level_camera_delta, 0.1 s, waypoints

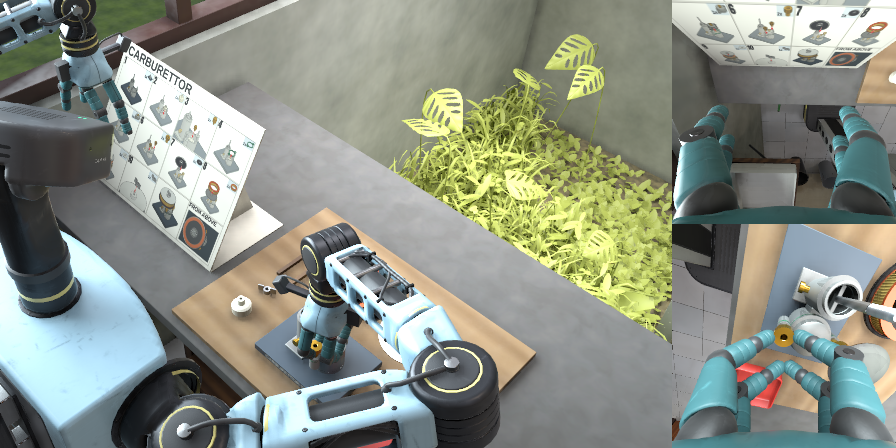R 25 949 708, 0 100 0, 43 0 90, 16, tips 19 -16 130, 19 16 131, -19 6 128, -19 -6 127. L -392 779 1077, 0 100 0, 73 0 -69, 112, tips 19 66 131, 19 -66 131, -19 -66 131, -19 66 131. Base. Camera 1054, 3 69 72, 100 -4 0

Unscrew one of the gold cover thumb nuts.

R501500501500491500498t500499500i500501500m500501500r500499500 L500500500500500500500 B500500500
